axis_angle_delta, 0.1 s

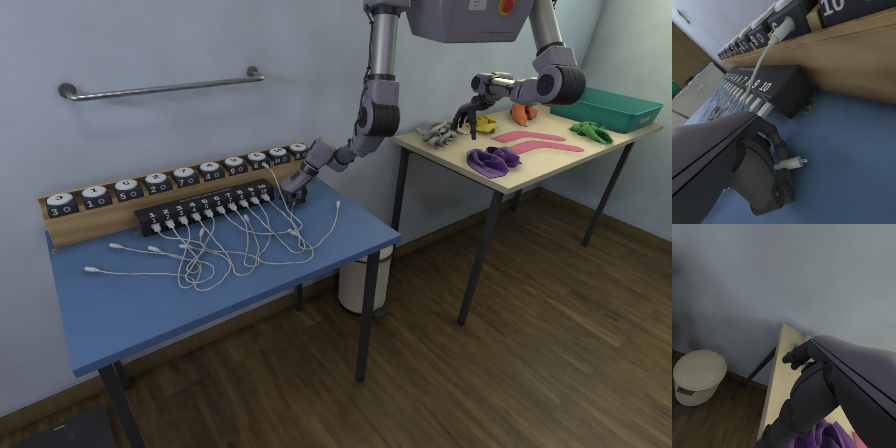R 190 -249 205, 0 0 -100, 100 0 0, 96, tips 15 -12 123, 26 105 124, 5 106 125, -16 106 122, -40 102 103. L 204 418 -2, -2 -6 -100, -12 -99 6, 1, tips 15 -34 109, 22 -57 109, 5 -44 74, -11 -40 66, -27 -38 59. Base. Camera -964 769 695, 77 -34 -54, -38 -92 4

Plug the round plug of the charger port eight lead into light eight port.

right position: 0.0 -0.1 0.0
left position: -0.1 -0.2 -0.2; rotation: -0.89 0.40 0.21 0.2; gripper: 0.0; thumb: 0.2 -1.0 -0.6; index: -0.1 0.9 -0.6; middle: 0.0 0.0 -0.2; ring: 0.0 0.0 -0.2; little: 0.0 0.0 -0.2
base: 0.0 0.0 0.0
